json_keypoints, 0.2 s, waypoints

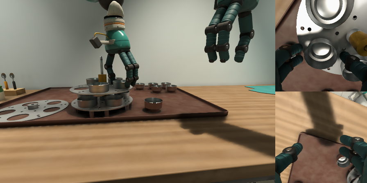R 518 -5 168, 0 1 -100, -83 56 1, 65, tips 0 -42 145, 12 41 146, -12 40 146. L 508 275 94, 10 -4 -99, 25 97 -1, 65, tips 0 42 145, 12 -40 147, -12 -40 147. Base. Head 27 13. Camera 177 43 150, 87 45 -22, 46 -89 0
{"right": {"points": [518.5, -5.5, 287.9, 553.5, -28.7, 167.7, 483.0, 19.2, 168.2], "thumb": [0.0, -41.9, 145.4], "index": [11.5, 40.7, 146.5], "middle": [-11.5, 40.3, 146.5]}, "left": {"points": [496.1, 279.9, 213.5, 518.7, 316.3, 93.6, 497.4, 234.1, 94.8], "thumb": [0.0, 41.8, 145.3], "index": [11.5, -40.1, 146.5], "middle": [-11.5, -40.4, 146.8]}, "base": [0.0, 0.0, 0.000], "head": [0.479, 0.225]}

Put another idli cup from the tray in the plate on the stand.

{"right": {"points": [518.5, -5.5, 287.9, 553.8, -28.8, 167.7, 482.7, 19.4, 168.2], "thumb": [0.0, -41.5, 145.4], "index": [11.5, 40.6, 146.5], "middle": [-11.5, 40.1, 146.5]}, "left": {"points": [496.1, 279.9, 225.5, 518.8, 316.7, 105.6, 497.3, 233.6, 106.8], "thumb": [0.0, 42.2, 145.3], "index": [11.5, -40.2, 146.5], "middle": [-11.5, -40.9, 146.8]}, "base": [-0.1, -0.2, 0.000], "head": [0.478, 0.223]}
